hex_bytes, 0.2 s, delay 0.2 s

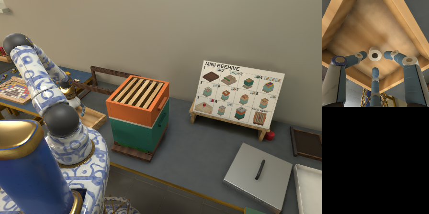R -502 820 938, 0 100 1, 97 0 -24, 45, tips 0 -30 147, 26 15 146, -27 15 147. Base. Camera 884, 0 62 78, 100 0 0

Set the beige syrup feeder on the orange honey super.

7F480081D7FB7EC7FFAF1800800800800800800800800800800800800
